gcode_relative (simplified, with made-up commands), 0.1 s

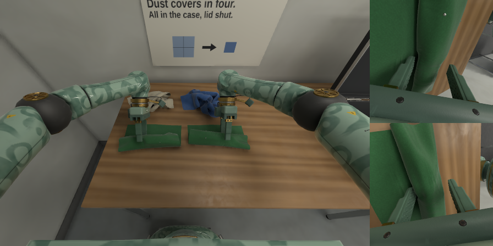R 480 -165 36, -65 0 -76, -76 0 65, 57. L 472 175 37, -66 -1 -75, -75 -1 66, 57. Base. Head 0 52. Camera 162 0 516, 62 0 -78, 0 -100 0

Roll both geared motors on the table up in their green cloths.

T1 G91 G1 X2.7 Y-0.2 Z2.4 A0.0 B-2.1 C0.0 S66.2
T2 G91 G1 X1.1 Y0.0 Z2.2 A0.0 B-1.8 C0.0 S65.7
